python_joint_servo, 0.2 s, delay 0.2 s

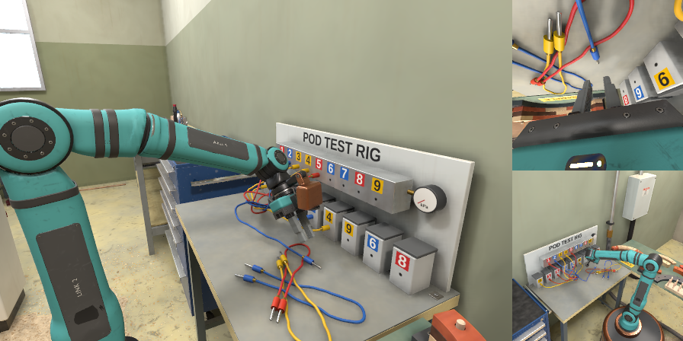R joints 9 -10 120 -40 70 98, 526 -209 86, -3 -61 -79, 100 -5 0, 22. Camera -61 -607 479, 68 68 -28, 70 -71 -2
arm.servo_j([0.155, -0.166, 2.093, -0.697, 1.227, 1.709])
arm.gripper.move(0.022)

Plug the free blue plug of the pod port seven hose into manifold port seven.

arm.servo_j([0.195, -0.129, 2.156, -0.667, 1.110, 1.717])
